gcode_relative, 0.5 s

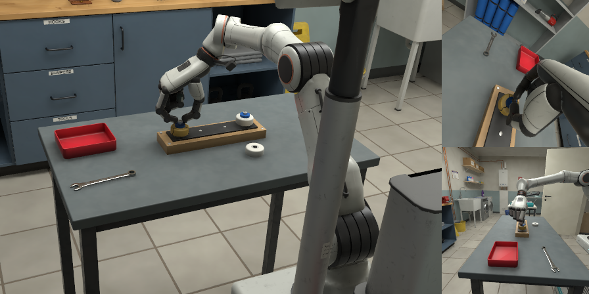R 689 133 71, -1 -1 -100, 16 99 -1, 1, tips 24 50 155, 26 81 156, 9 64 89, -14 60 80, -31 59 73. Camera -655 622 791, 79 -37 -49, -39 -92 6

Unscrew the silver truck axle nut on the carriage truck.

G91 G1 X-1.0 Y-3.2 Z0.5 A0.0 B-0.4 C-40.3 S3.9
M100 (thumb) 0.3 -1.7 -0.3
M100 (index) -0.7 2.1 0.0
M100 (middle) 0.0 -1.4 8.3
M100 (ring) 0.3 -2.1 6.3
M100 (little) -0.2 -1.8 4.0
